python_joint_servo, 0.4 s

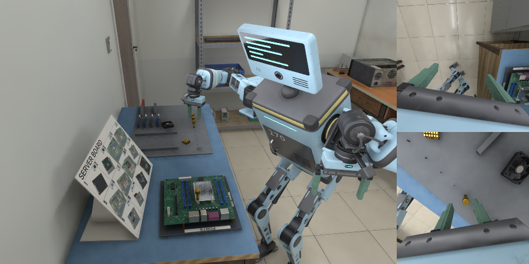R joints 124 117 -81 131 -83 98 -15, 255 -516 85, 0 0 -100, 49 -87 0, 44. L joints 152 75 -87 118 113 -114 93, 380 379 225, -1 0 -100, 71 -71 -1, 110. Torso joints 331. Base. Camera 1043 647 751, -50 -72 -48, -82 58 -1
right.servo_j([2.159, 2.036, -1.411, 2.278, -1.456, 1.716, -0.264])
right.gripper.move(0.044)
left.servo_j([2.646, 1.310, -1.522, 2.061, 1.973, -1.987, 1.624])
left.gripper.move(0.110)
torso.move(0.331)
base.move(0.000, 0.000, 0.000)

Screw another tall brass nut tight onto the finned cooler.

right.servo_j([2.147, 2.064, -1.441, 2.277, -1.477, 1.682, -0.306])
